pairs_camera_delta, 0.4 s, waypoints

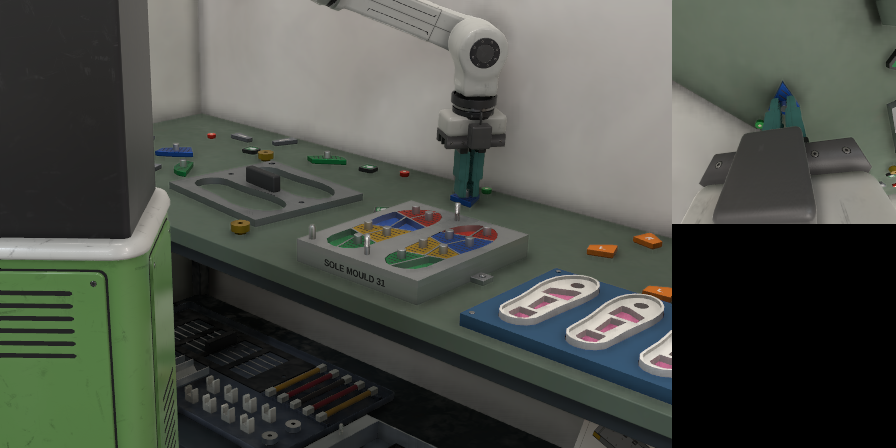R 205 -58 1705, -3 92 39, -97 6 -22, 10. Base. Camera 531, 1 -94 -33

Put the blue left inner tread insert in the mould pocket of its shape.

position x=-5 y=-48 z=-29 rotation rx=+0.2 ry=-9.1 rz=-3.4 grip=-10 | base forward=+0 left=+0 turn_left=+0.0
